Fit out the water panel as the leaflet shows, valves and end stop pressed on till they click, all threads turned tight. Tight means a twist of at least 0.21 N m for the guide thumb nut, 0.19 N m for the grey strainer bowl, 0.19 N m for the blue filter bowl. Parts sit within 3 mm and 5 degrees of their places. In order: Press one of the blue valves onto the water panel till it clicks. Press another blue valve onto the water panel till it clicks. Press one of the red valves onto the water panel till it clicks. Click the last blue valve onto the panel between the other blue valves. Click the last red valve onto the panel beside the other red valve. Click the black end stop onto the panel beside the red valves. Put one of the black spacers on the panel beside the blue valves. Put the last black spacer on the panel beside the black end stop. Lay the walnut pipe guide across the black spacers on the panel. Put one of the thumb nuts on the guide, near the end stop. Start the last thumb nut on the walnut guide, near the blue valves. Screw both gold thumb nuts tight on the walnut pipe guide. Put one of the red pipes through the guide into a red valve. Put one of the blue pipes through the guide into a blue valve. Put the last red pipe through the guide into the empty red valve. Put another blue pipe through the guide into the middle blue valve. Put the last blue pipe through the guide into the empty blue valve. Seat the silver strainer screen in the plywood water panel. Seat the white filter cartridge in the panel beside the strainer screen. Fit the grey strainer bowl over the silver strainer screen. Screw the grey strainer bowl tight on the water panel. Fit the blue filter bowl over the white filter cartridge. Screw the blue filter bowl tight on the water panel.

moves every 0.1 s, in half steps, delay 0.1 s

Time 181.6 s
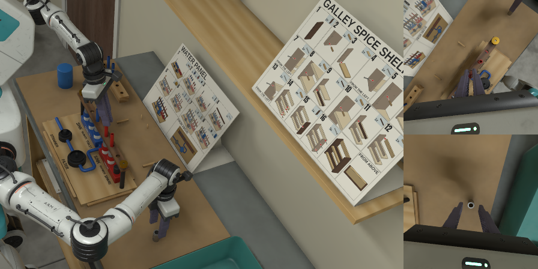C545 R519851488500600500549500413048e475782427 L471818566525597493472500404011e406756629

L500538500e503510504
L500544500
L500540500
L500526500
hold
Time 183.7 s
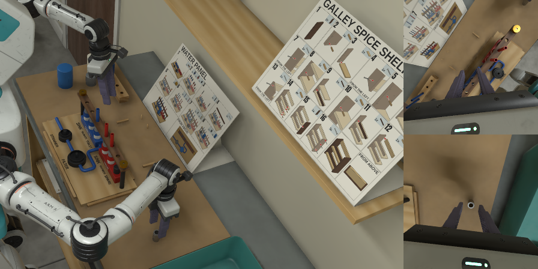C545 R519851488500600500549500413048e475782427 L469813593519598494471500404038e395758639

L494504604502500508500e474508518
L494506604503500506500
L494508604503500506500
L493512605505498507500
L494514604505498507500
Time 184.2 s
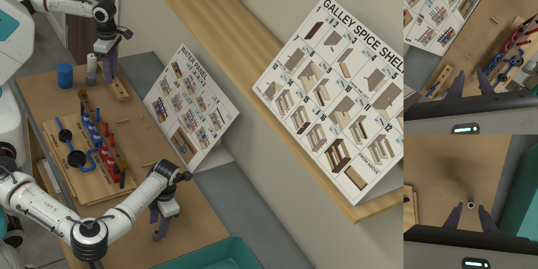C545 R519851488500600500549500413048e475782427 L468814622512599495471499404038e388762644

L494514604503500506500
L494518604503500506500e502508501
L494522601503500506500e511506497
L494526599503500506500e519512494
L496530596503500506500e526516489
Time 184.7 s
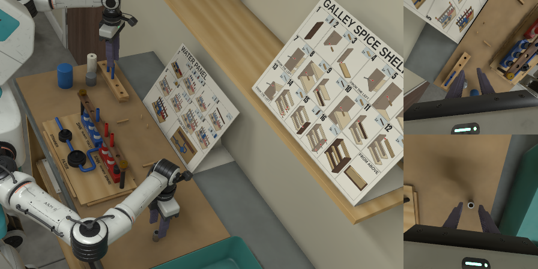C545 R519851488501600500549500413048e475782427 L466819651505600497471499404038e389765645

L497536582504500505500
L499538565505500503500
L501540544504500502500
L500540525
L501530512
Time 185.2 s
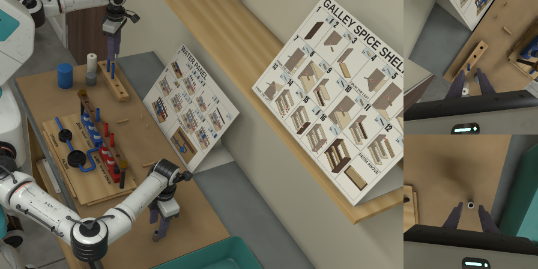C545 R519851488500600500549500413048e475782427 L465830672500600499471499404038e397772642

L500520504
L502512501
L501508498
L501504498
hold
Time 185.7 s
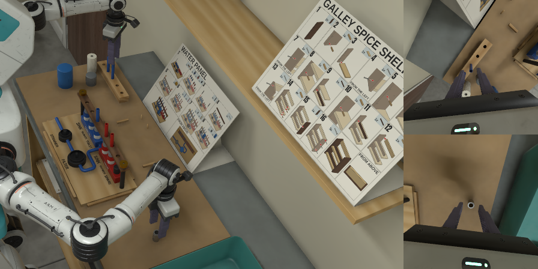C545 R519851488500600500549500413048e475782427 L465834673500600500471500404038e396773643

hold
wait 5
L501516498
L501532498
L500538500
L500536500
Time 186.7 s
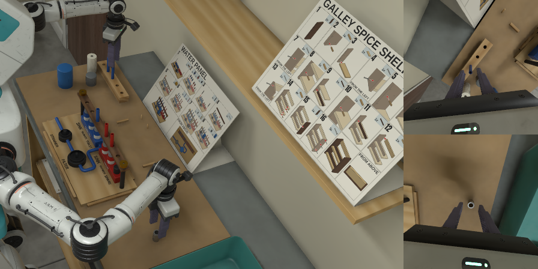C545 R519851488500600500549500413048e475782427 L465838673500600500471500404038e396775643

L500534500502500501500
L499530502
L499520502
hold
hold
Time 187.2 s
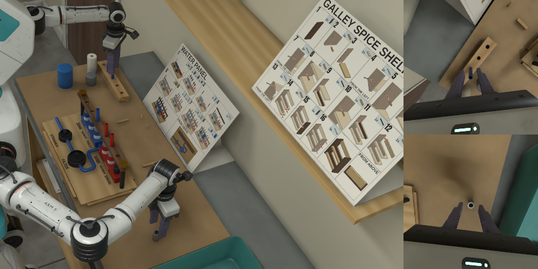C545 R519851488500600500549500413048e475782427 L465847673500600500471500404038e395779644

L500500500500500500462
L500500500
hold
hold
hold
hold
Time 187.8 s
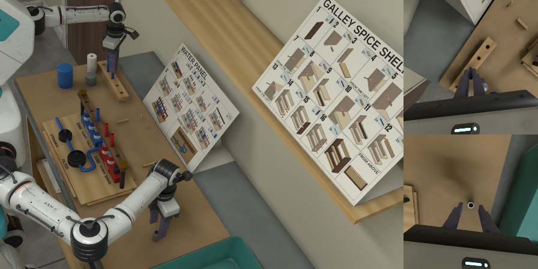C545 R519851488500600500549500413048e475782427 L465846673500600500471500404011e395779644

L500496500
L500476500
L501454498e503472495
L498434490
L496422478
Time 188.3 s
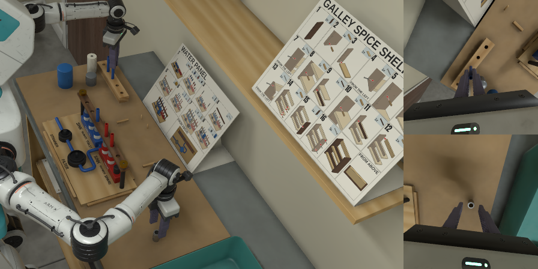C545 R519851488500600500549500413048e475782427 L465839673500600500471500404011e396776644

L492424455
L490434434
L490444417
L487454409e478470504
L486464404e481472501
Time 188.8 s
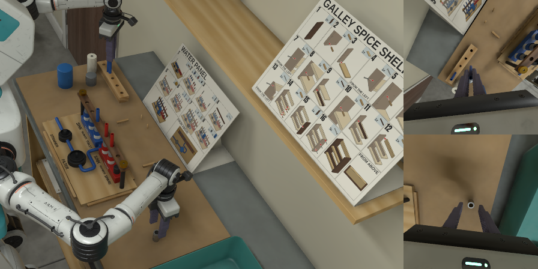C545 R519851488500600500549500413048e475782427 L463821656500600501471501404011e390767645

L487470402e489480499
L488474400e496484495
L488476400e502480492
L487480398
L487484398497500501500
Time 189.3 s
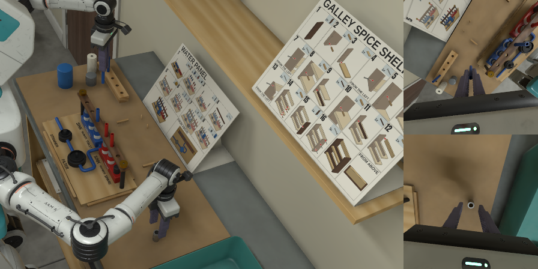C545 R519851488500600500549500413048e475782427 L459813629500600501472501404011e386760644

L488488400
L488490403
L488494412e519482481
L491500425e517484482
L493506442
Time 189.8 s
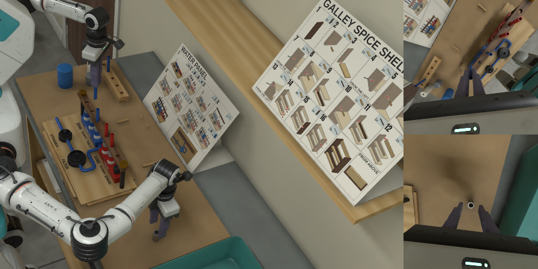C545 R519851488500600500549500413048e475782427 L455810603500600501472501404011e391756640

L495510459
L496514478
L499516493
L500514500
L499508502
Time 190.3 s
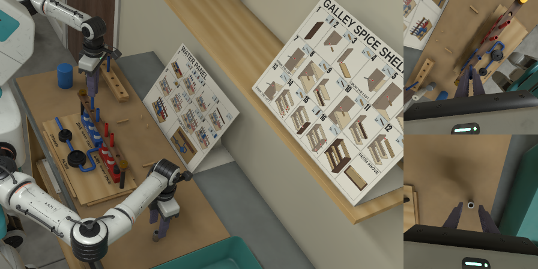C545 R519851488500600500549500413048e475782427 L454813595500600500472500404011e394756638

L500504500
hold
hold
hold
L500504500
L501510498
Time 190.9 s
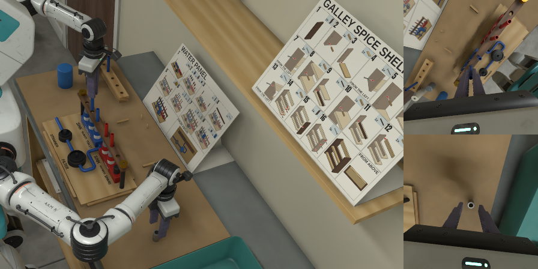C545 R519851488500600500549500413048e475782427 L454814595500600500472500404011e394756638

L503512499
L502512501
L500512500
L498512499
hold
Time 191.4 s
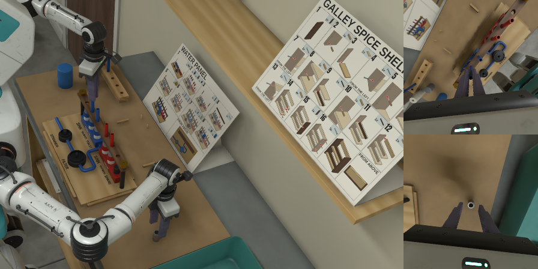C545 R519851488500600500549500413048e475782427 L455818595500600500471500404011e394758639

hold
hold
L500520500
L500538500
L502544501
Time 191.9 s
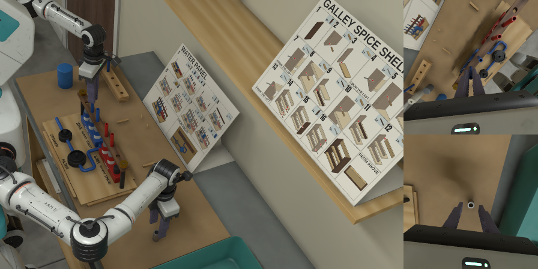C545 R519851488500600500549500413048e475782427 L455823595500600500472500404011e394760640

L500540500e499512506
L500524500
hold
L500502500
hold
L500500500500500500511
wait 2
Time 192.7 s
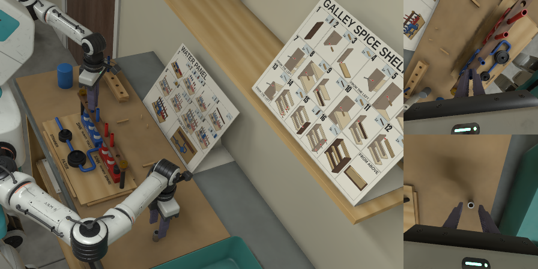C545 R519851488500600500549500413048e475782427 L455828595500600500472500404011e395762640

hold
L500496500
L500476500
L500454504500498500516
L502448526499492497500
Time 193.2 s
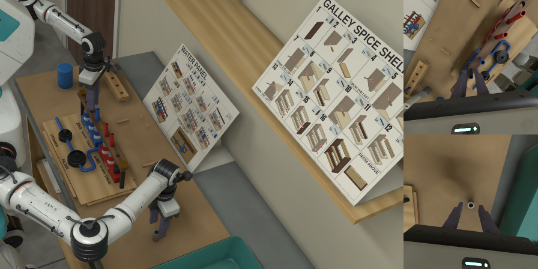C545 R519851488500600500549500413048e475782427 L455826595500600500472500404022e394761640

L505456555498486495500
L506474582498480495500e455498524
L505490600499476493500e452506526
L506500608500474491500e451514528
L508504608500472491500e457518525
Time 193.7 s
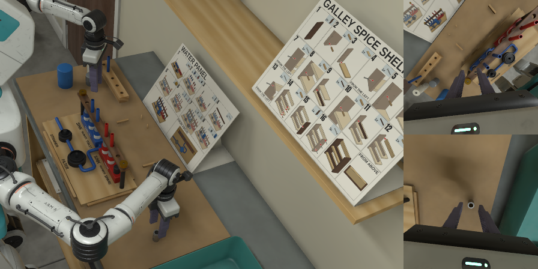C545 R519851488500600500549500413048e475782427 L456816612505600499486500401038e385760645

L508506608500472491500e465516520
L508508608500472491500e466514516
L508510608502474492500
L507512606503474490500
L509514607503472490500
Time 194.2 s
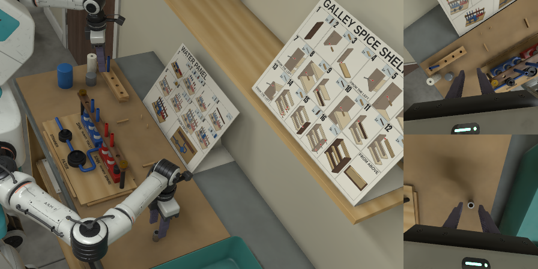C545 R519851488500600500549500413048e475782427 L458818643513599501513499401038e375764650

L508516608505472491500
L507520606505474491500e494510503
L506524603505474491500e496510503
L505528591504478493500e504514502
L505532575504482493500
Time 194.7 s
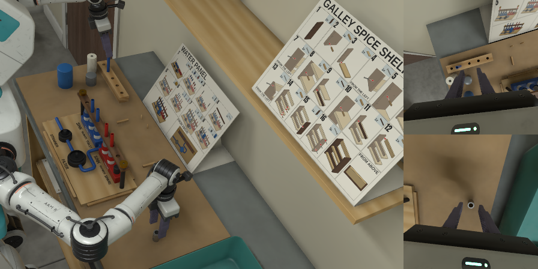C545 R519851488500600500549500413048e475782427 L460823672520598508538499407038e373768652

L506534553505486496500
L504534531504492497500
L502528513
L500520504501498498500
L500514500
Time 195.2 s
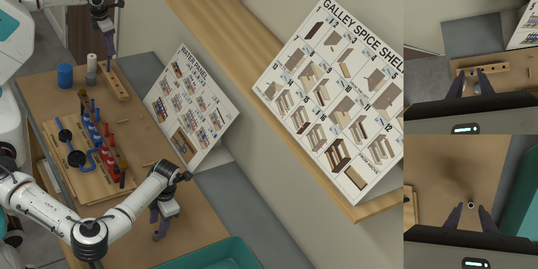C545 R519851488500600500549500413048e475782427 L460832685522597512547500412038e375773652

L501508498
hold
L500500500
hold
hold
L499516497
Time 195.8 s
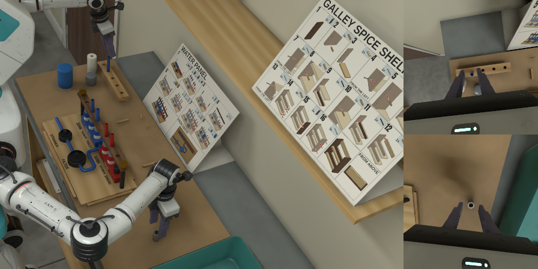C545 R519851488500600500549500413048e475782427 L460834685523597512548500412038e374774652

L498532495
L499538497
L498536499
L500536500
L500532500
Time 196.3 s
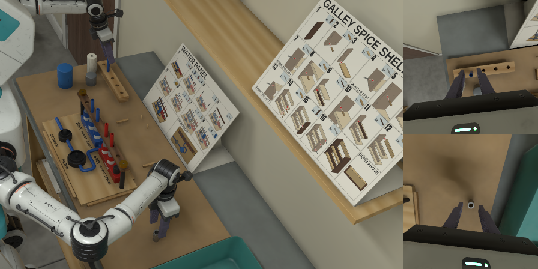C545 R519851488500600500549500413048e475782427 L460843685523597512548500412038e373777653

L500518500
hold
L500500500
L500500500500500500462
hold
hold
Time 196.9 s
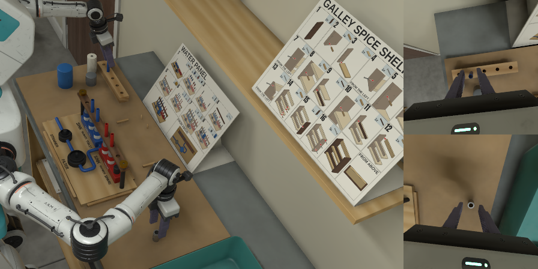C545 R519851488500600500549500413048e475782427 L460846685523597512548500412038e373779653

hold
hold
hold
L500496500
L500476500e501484498
L501452498e502472496
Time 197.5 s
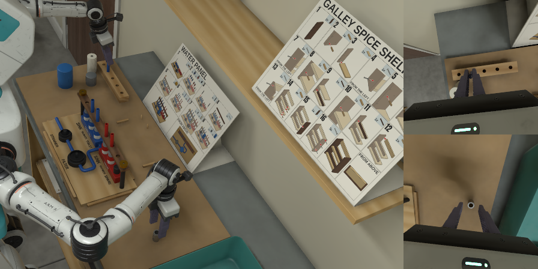C545 R519851488500600500549500413048e475782427 L460846685523597512548500412011e373779653

L498430490
L497416480
L495416459
L491424436
L488436421
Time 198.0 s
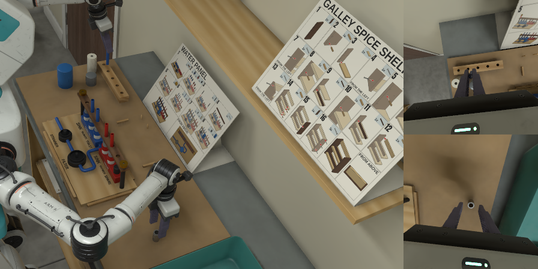C545 R519851488500600500549500413048e475782427 L459823675523596513548500412011e370769652

L486448411
L487458407e488476496
L487464402e492472494
L487470398
L487476398
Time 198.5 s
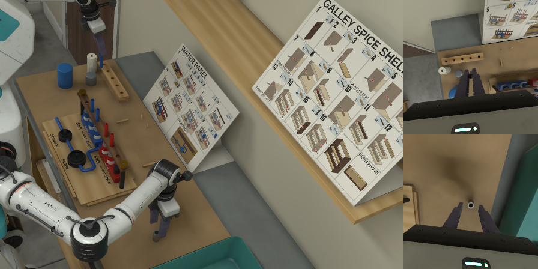C545 R519851488500600500549500413048e475782427 L456812652523596513548500412011e367763652

L485482397
L486486395
L486490395e521474486
L487496398e522472485
L487504409
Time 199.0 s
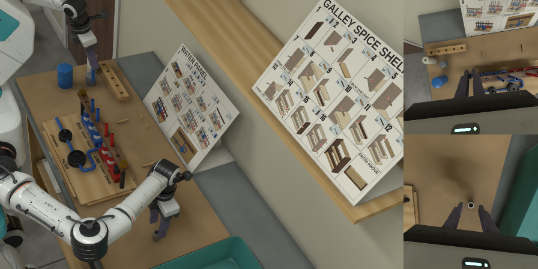C545 R519851488500600500549500413048e475781427 L451807621523596513548500412011e371756648

L491510425
L493518442
L494524460
L497522480
L500518496
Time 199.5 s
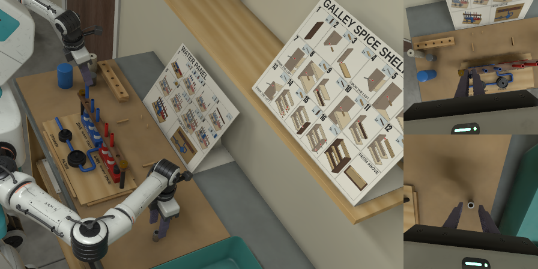C545 R519851488500600500549500413048e475782427 L449812607523597513548500412011e376755646

L500514500
L500510500
hold
hold
hold
L502504501
